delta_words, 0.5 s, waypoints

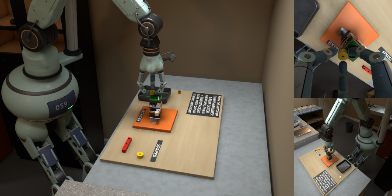R 3 579 1079, 0 100 0, -6 0 -100, 28, tips 0 -22 147, 19 11 147, -19 11 146. Base. Camera 717, -1 49 87, 100 3 0

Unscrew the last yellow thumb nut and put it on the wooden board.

R right 0 cw 64 close 1i500500500m500500500 B500500500
